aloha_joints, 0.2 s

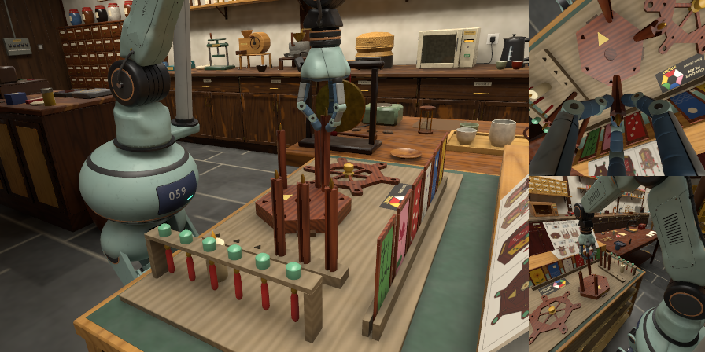R joints -4 19 95 -1 59 -27, 490 29 1035, 0 -1 -100, 86 51 -1, 14, tips 0 -14 146, 14 8 146, -14 7 146. Torso joints 272. Base. Camera 802 -658 1212, -53 77 -36, 84 54 -6
[-0.064, 0.328, 1.653, -0.019, 1.023, -0.465, 0.10, 0.000, -0.014, 0.146, 0.014, 0.008, 0.146, -0.014, 0.007, 0.146, 0.272, 0.000, 0.000, 0.000]

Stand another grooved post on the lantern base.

[-0.136, 0.371, 1.596, -0.023, 1.034, -0.392, 0.00, 0.000, 0.004, 0.135, -0.010, -0.006, 0.129, 0.009, -0.005, 0.130, 0.272, 0.000, 0.000, 0.000]
